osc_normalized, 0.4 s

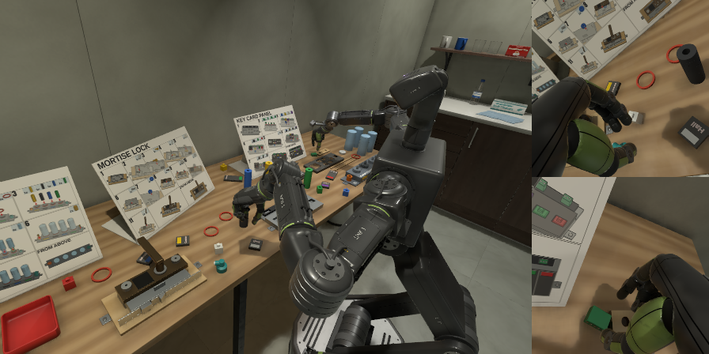R 495 -589 61, 0 0 -100, 72 -69 0, 25, tips 15 19 124, 15 74 126, 6 43 74, -10 40 66, -22 39 60. L 380 293 164, 0 0 -100, -100 0 0, 20, tips 15 -29 124, 24 -64 126, 7 -64 126, -10 -40 66, -22 -40 59. Base. Camera 26 876 703, 41 -77 -50, -86 -50 7

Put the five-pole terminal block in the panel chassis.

[0.011, 0.006, -0.180, 0.000, 0.000, 0.000, 0.48, 0.000, 0.000, 0.000, 0.000, 0.000, 0.000, 0.000, 0.000, 0.000, 0.000, 0.000, 0.000, 0.000, 0.000, 0.000, 0.000, 0.000, 0.000, 0.000, 0.000, 0.000, 0.59, 0.000, 0.000, 0.000, 0.000, 0.000, 0.000, 0.000, 0.000, 0.000, 0.000, 0.000, 0.000, 0.000, 0.000, 0.000, 0.000, 0.000, 0.000]
